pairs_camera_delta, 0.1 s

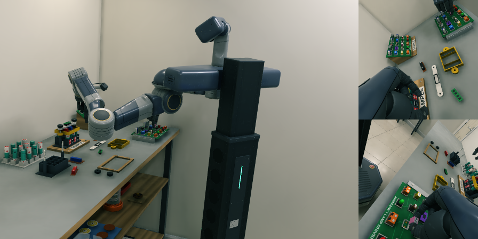R -136 26 2095, -9 96 26, -31 22 -93, 1, tips 16 35 124, 16 58 125, 7 45 63, -10 43 56, -22 41 51. L -410 -3 1727, -8 96 26, -2 26 -97, 11, tips 15 -28 124, 15 -65 125, 6 -43 74, -10 -40 66, -21 -39 59. Base. Camera 650, 9 -96 -26

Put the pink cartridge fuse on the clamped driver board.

R: position x=+1 y=+9 z=+2 rotation rx=+0.3 ry=-1.2 rz=-1.1 grip=-1 thumb thumb_x=+1 thumb_y=+11 thumb_z=-3 index index_x=+1 index_y=-10 index_z=-3 middle middle_x=+0 middle_y=+0 middle_z=+0 ring ring_x=+0 ring_y=+0 ring_z=+0 little little_x=+0 little_y=+0 little_z=+0 | L: position x=+0 y=+0 z=+0 rotation rx=+0.0 ry=+0.1 rz=+0.1 grip=-1 thumb thumb_x=+0 thumb_y=+0 thumb_z=+0 index index_x=+1 index_y=+0 index_z=+0 middle middle_x=+0 middle_y=+0 middle_z=+0 ring ring_x=+0 ring_y=+0 ring_z=+0 little little_x=+0 little_y=+0 little_z=+0 | base forward=+0 left=+0 turn_left=+0.0
